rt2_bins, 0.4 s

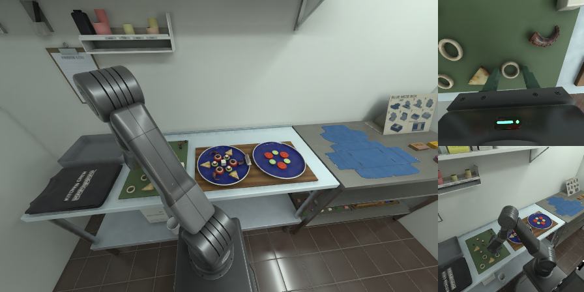R 412 243 31, 0 0 -100, 1 -100 0, 50. Base. Head -7 42. Camera -86 -8 718, 74 -9 -67, -12 -99 0

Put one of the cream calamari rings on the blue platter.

0 128 128 123 128 128 128 138 128 128 128 128 128
